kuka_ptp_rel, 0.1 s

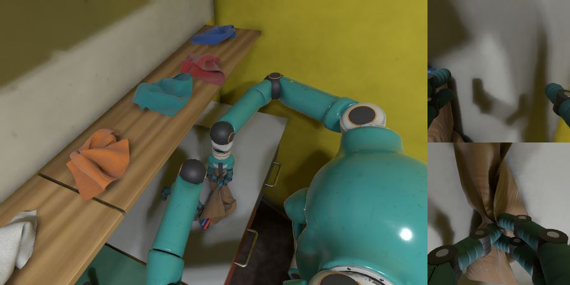R joints 89 52 -68 114 82 -87 -121, 433 -90 899, 6 6 -100, -93 -36 -8, 0, tips 0 -6 146, 12 6 148, -12 0 146. L joints 83 41 -58 108 -121 97 78, 511 64 918, 35 0 -94, 94 0 35, 98, tips 0 58 146, 12 -57 147, -12 -57 147. Torso joints 452. Base. Camera 173 393 1659, 34 -61 -71, -91 -42 -7

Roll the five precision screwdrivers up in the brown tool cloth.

R: PTP_REL {A1 -0.02, A2 -0.51, A3 -0.03, A4 -1.62, A5 -0.98, A6 0.41, A7 0.88}
L: GRIP(99.0)
